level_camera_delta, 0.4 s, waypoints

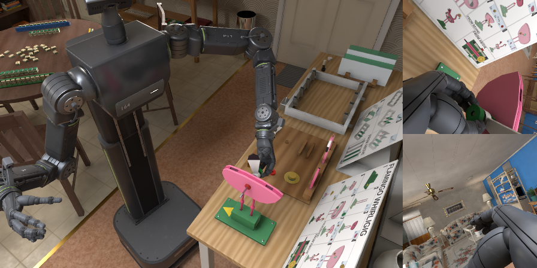R -375 597 365, 97 24 -1, 8 -35 -93, 81, tips 13 -10 103, 18 89 104, 3 90 105, -11 90 102, -24 88 86. L 153 762 603, -56 0 -83, -47 -82 32, 18, tips 13 -23 104, 20 -54 105, 5 -53 105, -8 -34 54, -18 -33 49. Base. Camera 981, -3 70 71, 100 4 0

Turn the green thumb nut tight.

R500500500500500500500 L498498500460500443484t501484495i499508498m500507498r500500497l500500497
